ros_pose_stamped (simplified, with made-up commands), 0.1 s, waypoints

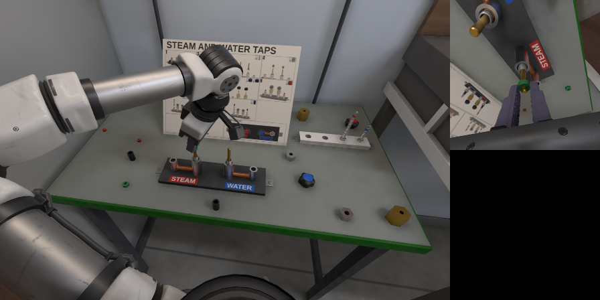R 632 149 127, 10 33 -94, -96 26 -1, 16. Base. Head 8 46. Camera 249 12 517, 69 10 -72, 15 -99 0
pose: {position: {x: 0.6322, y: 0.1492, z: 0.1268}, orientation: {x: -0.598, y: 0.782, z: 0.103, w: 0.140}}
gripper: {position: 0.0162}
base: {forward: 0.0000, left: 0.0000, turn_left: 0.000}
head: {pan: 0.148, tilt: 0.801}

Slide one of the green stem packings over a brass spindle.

pose: {position: {x: 0.6323, y: 0.1492, z: 0.1135}, orientation: {x: -0.603, y: 0.778, z: 0.106, w: 0.140}}
gripper: {position: 0.0064}
base: {forward: -0.0001, left: 0.0000, turn_left: 0.000}
head: {pan: 0.144, tilt: 0.801}
